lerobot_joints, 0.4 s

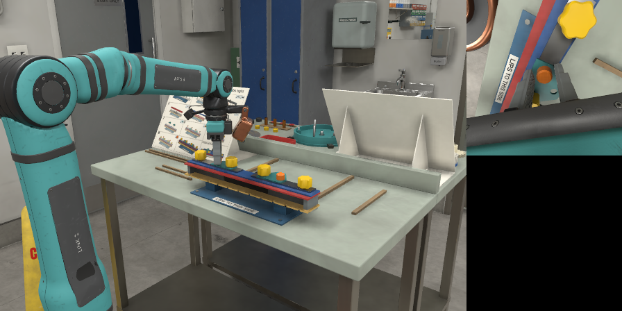R joints 6 -9 110 0 80 60, 555 -48 105, 0 0 -100, 91 41 0, 31. Base. Camera -461 -635 477, 85 44 -30, 46 -89 -3
{"j1.pos": 5.5, "j2.pos": -9.4, "j3.pos": 109.7, "j4.pos": 0.0, "j5.pos": 79.7, "j6.pos": 60.2, "grip.pos": 28, "forward.pos": 0.0, "left.pos": 0.0, "turn_left.pos": 0.0}

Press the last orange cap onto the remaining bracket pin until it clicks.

{"j1.pos": 5.4, "j2.pos": -9.4, "j3.pos": 108.7, "j4.pos": -0.1, "j5.pos": 80.9, "j6.pos": 60.3, "grip.pos": 28, "forward.pos": -0.1, "left.pos": -0.1, "turn_left.pos": 0.0}
